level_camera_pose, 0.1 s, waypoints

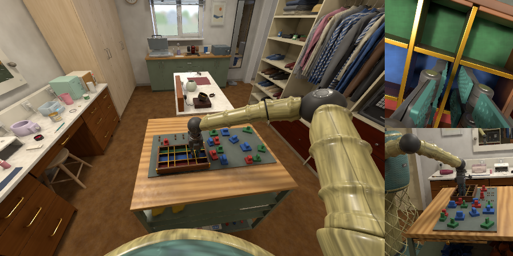R 17 662 549, 0 100 1, 99 0 13, 16. Base. Camera 719, 0 64 77, 100 0 0
R504666387500600501599500513016 B500500500

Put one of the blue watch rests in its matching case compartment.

R504662387500600502599500513016
